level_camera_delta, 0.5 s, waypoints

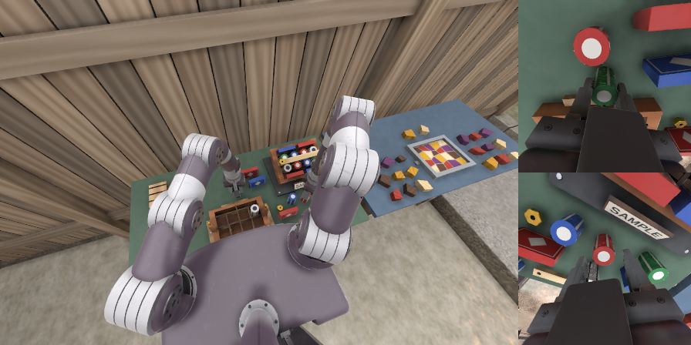R 234 819 392, 0 100 1, 56 -1 83, 57. L -115 853 419, 0 100 -1, 100 0 5, 38. Base. Camera 908, 0 85 52, 100 0 0

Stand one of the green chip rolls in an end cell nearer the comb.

R500500500 L499490497500500500494 B500500500
